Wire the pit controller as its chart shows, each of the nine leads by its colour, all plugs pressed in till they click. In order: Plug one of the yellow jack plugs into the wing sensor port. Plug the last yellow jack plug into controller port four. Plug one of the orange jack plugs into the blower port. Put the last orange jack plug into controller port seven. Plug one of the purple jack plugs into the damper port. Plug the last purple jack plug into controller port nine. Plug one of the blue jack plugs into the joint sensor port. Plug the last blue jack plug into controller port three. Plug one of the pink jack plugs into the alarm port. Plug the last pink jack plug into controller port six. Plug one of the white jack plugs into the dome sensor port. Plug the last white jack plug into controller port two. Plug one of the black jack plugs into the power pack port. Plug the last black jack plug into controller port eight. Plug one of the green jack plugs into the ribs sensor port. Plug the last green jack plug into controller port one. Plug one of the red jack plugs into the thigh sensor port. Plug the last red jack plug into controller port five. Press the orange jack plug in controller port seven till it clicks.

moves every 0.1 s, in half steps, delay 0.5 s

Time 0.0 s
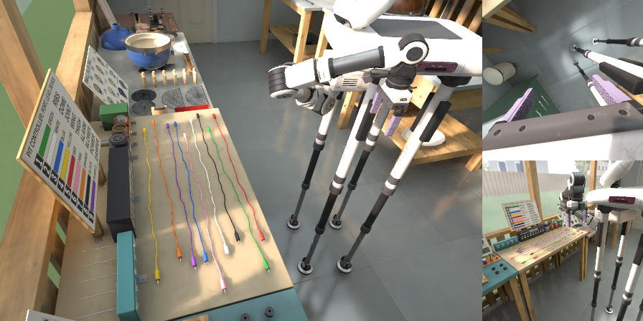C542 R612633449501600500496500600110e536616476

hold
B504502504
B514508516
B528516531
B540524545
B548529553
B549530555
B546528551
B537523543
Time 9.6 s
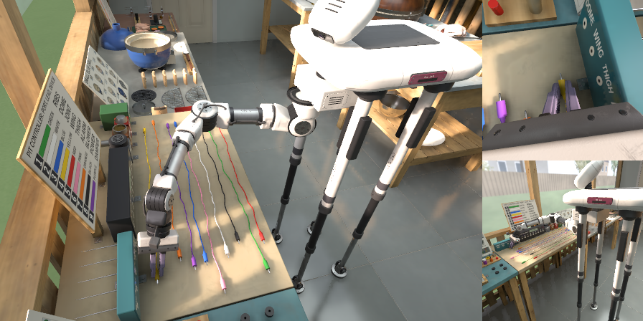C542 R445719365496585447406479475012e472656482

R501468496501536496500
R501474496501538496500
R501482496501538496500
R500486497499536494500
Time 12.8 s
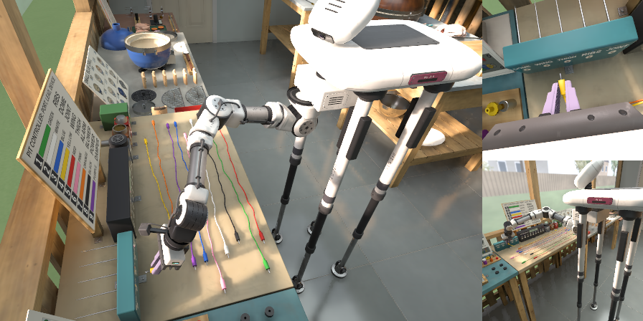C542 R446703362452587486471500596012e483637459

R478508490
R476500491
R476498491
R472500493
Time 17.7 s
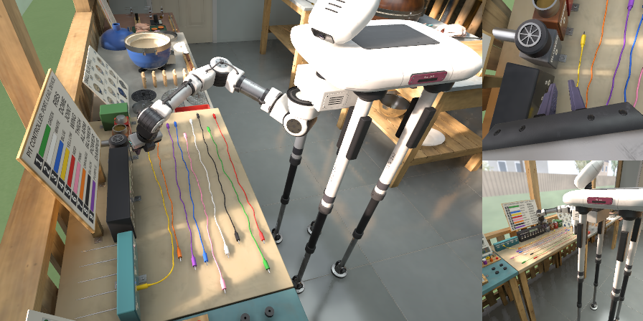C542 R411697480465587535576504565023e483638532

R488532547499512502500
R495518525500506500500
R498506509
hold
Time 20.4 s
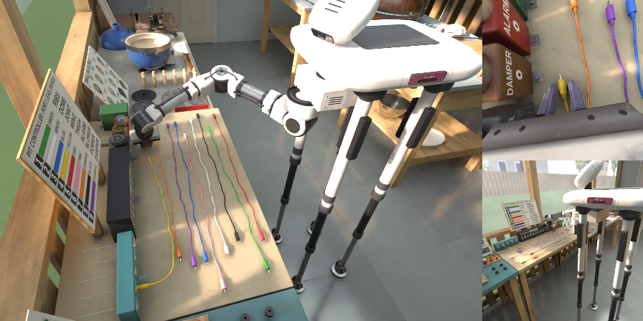C542 R404719516482586547593500536023e485651542

R503444487500490500500
R504432480500488500500e508460499
R505436468500482500500
R508444455500474500500
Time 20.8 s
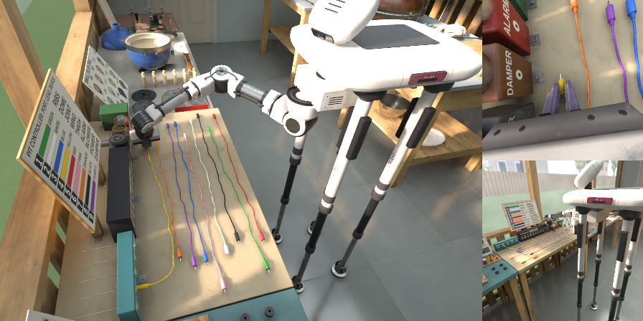C542 R404719516482586547593500536011e485651542

R508456445500468500500
R509466438500464500500e505476497
R510476434500462500500e504480495
R514482432500460500500e503486497
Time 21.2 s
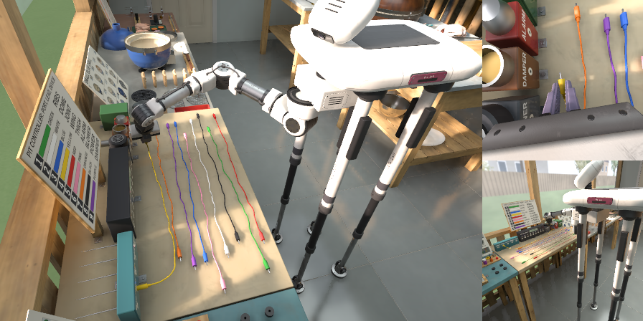C542 R405709513479586546591500542011e487645542

R514486432498460499500e501492498
R513488433498462499500e500494497
R513492433500462500500e498498496
R514494432500460500500e497500495
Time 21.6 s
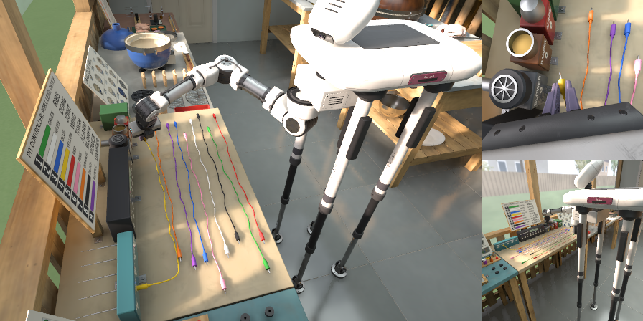C542 R407699502470586540580500560011e488639542

R513496430500460500500e497500495
R514500432500462500500e495502493
R514502432500462500500e493504492
R515500430498460499500e493506492
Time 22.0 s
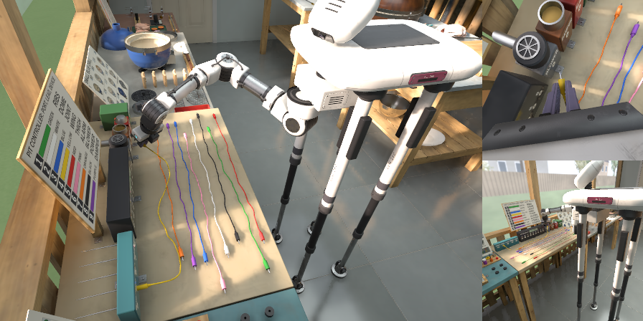C542 R410696488460587530560500580011e489637541

R514502432498460499500e492508491
R516506433499462502500e490512490
R514512434499464502500e489514488
R514516439500466500500e489514488
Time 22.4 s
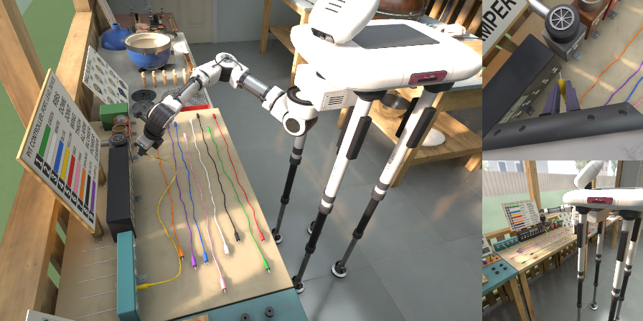C542 R413695474453586518535499594011e488637540

R514520442500466500500
R515524443500468500500
R513524449500470500500
R510520459500476500500
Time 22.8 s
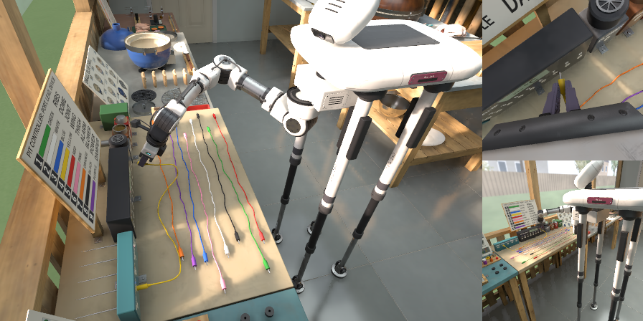C542 R416696460450587504507500600011e486639538

R506512474498484499500
R504504488
hold
hold
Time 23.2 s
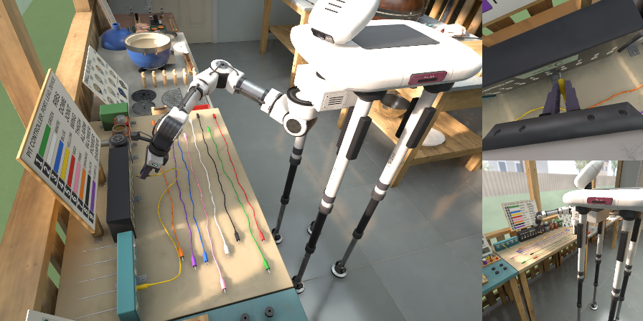C542 R419700447450586492483500598011e483642535

hold
R505512481e493498484
R512524463e486502470
R507534459
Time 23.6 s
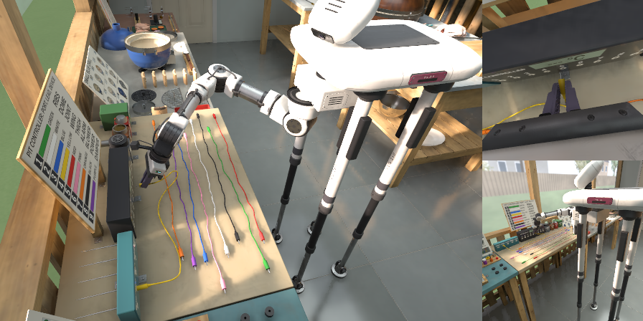C542 R420703441453587485471500596011e482645533

R498534468
R485522480499500502500
R479508488
R475502493
